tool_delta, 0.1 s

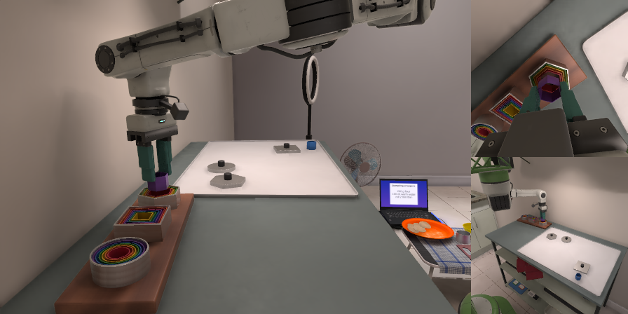R -169 194 659, 0 100 0, 50 0 86, 38. Base. Camera 289, -1 25 97, 100 3 0

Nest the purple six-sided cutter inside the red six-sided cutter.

R500501510500500500494 B500500500
